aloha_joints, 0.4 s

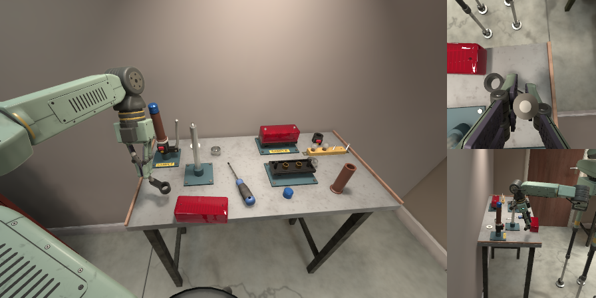R joints -59 117 93 92 53 106 -17, 655 104 951, -37 5 -93, 26 96 -6, 9. Torso joints 606. Base. Camera 238 -23 1345, 74 -20 -65, -27 -96 0
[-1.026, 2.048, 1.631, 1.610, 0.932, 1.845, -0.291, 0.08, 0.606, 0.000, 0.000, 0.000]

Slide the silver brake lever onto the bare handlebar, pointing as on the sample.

[-1.057, 2.044, 1.483, 1.703, 1.020, 1.818, -0.133, 0.06, 0.605, 0.000, 0.000, 0.000]
